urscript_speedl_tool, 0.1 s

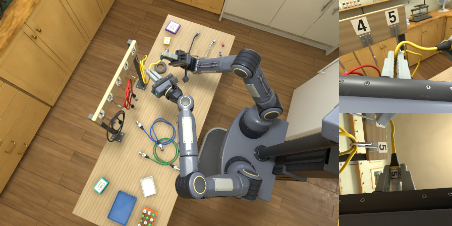R -30 832 519, -76 -64 -9, 64 -72 -27, 17. L -92 830 430, -69 9 72, 71 27 65, 5. Base. Camera 1222, -1 96 28, 100 1 0

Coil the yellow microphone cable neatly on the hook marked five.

speedl(in_tool([0.000, 0.000, 0.000, 0.00, 0.00, 0.00]), a=5) # right
rq_move(252) # right
speedl(in_tool([0.000, 0.000, 0.000, 0.00, 0.00, 0.00]), a=5) # left
rq_move(255) # left
set_base([0.000, 0.000, 0.00])
